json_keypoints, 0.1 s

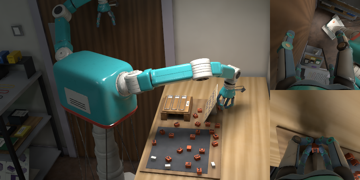R 460 -528 36, -10 14 -99, -99 -8 9, 22, tips 0 -15 119, 10 0 118, 0 21 122, -19 0 122. L 419 301 419, 0 0 -100, 0 -100 0, 126, tips 0 73 123, 73 0 123, 0 -73 123, -73 0 123. Base. Camera -961 -1281 1092, 61 62 -50, 66 -74 -11
{"right": {"points": [472.1, -543.9, 154.3, 481.3, -525.8, 34.1, 439.2, -529.4, 37.8], "thumb": [0.0, -14.8, 119.5], "index": [9.9, 0.0, 118.2], "middle": [0.0, 21.1, 122.3], "ring": [-19.1, 0.0, 122.0]}, "left": {"points": [419.4, 301.0, 538.8, 419.2, 227.9, 418.9, 419.1, 374.0, 418.8], "thumb": [0.0, 72.7, 123.1], "index": [72.8, 0.0, 123.1], "middle": [0.0, -72.8, 123.1], "ring": [-72.8, 0.0, 123.1]}, "base": [0.0, 0.0, 0.000]}

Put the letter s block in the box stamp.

{"right": {"points": [464.2, -567.5, 166.5, 466.2, -548.6, 47.2, 438.8, -552.1, 49.4], "thumb": [0.0, -13.9, 119.6], "index": [9.1, 0.0, 117.4], "middle": [0.0, 9.2, 117.9], "ring": [-8.8, 0.0, 117.7]}, "left": {"points": [419.2, 300.9, 538.8, 419.2, 227.8, 418.9, 419.1, 373.9, 418.8]}}
